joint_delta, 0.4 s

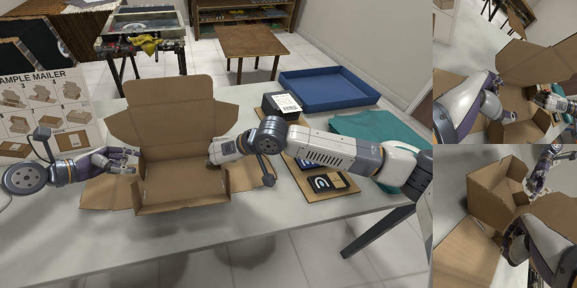R joints 56 51 -71 112 65 -44 -40, 540 -114 37, 51 -1 -86, 3 100 0, 0, tips 18 40 105, 19 54 107, 6 45 62, -10 43 56, -22 42 51. L joints 47 61 -63 106 107 -27 53, 531 128 106, -14 -95 -29, -93 3 36, 49, tips 15 -3 125, 15 -91 125, 6 -44 74, -10 -40 66, -21 -39 59. Torso joints 640. Base. Head -12 46. Camera 127 -16 553, 68 -14 -72, -21 -98 0

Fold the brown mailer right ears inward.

R497496496489503502494500t504519488i505481484m500500500r500500500l500500500 L478485508484521505465499t500500499i500500500m500500499r500500500l500500500 B500500500
